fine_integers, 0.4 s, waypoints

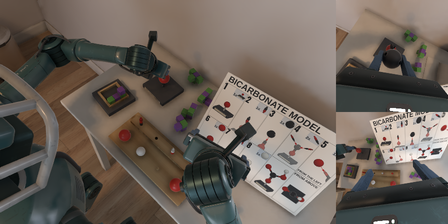R 409 -246 321, 66 18 -73, 22 -97 -4, 110. L 579 104 169, 60 16 -79, 25 -97 0, 46. Base. Camera 133 -298 839, 43 32 -85, 69 -72 7
40933,-24614,32103,-27983,-2921,-11007,11000,57891,10432,16909,-28700,-3590,-9867,4641,0,0,0

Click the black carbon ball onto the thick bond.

40922,-24612,32080,-27979,-2924,-11008,11000,59023,10680,16784,-28714,-3553,-9854,3645,-6,4,0
